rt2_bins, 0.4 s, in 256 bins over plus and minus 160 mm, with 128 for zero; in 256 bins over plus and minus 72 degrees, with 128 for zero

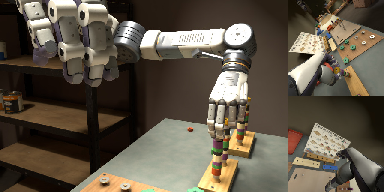R 633 53 356, 0 0 -100, 100 0 0, 96, tips 15 -12 123, 21 106 124, 4 106 125, -13 107 122, -28 104 102. L 566 458 150, 0 0 -100, -31 95 0, 16, tips 19 -32 123, 23 -63 125, 6 -63 125, -10 -40 62, -21 -39 56. Camera 870 -72 387, -70 67 -25, 69 72 0

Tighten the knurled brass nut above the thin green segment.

0 128 128 128 128 128 128 0 128 128 128 128 128 128 128 128 128 128 128 128 128 128 128 129 128 128 128 128 106 255 128 121 124 128 131 127 128 130 127 128 128 126 129 127 127
